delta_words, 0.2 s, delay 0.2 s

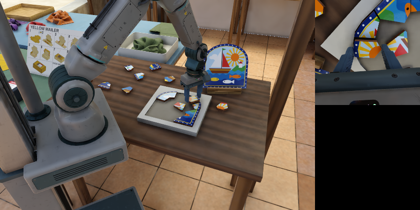R 136 639 863, 0 100 0, -87 0 -50, 55. Base. Camera 690, -2 62 79, 100 3 0

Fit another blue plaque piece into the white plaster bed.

R right 1 down 9 close 11 B500500500
